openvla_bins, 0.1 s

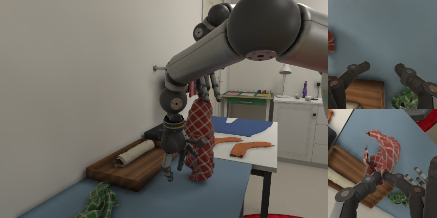R 148 -50 884, 1 98 20, 31 18 -93, 0, tips 0 -9 145, 23 85 143, 0 8 146, -23 86 142. L 35 192 706, 4 93 36, -53 32 -78, 40, tips 0 30 145, 23 -103 129, 0 -28 147, -23 -102 129. Camera 448, 0 -98 -19

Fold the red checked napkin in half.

129 121 127 128 114 125 0 128 128 128 128 128 128 128 128 128 128 128 128 128 125 129 130 137 135 82 128 128 128 128 128 128 128 128 128 128 128 128
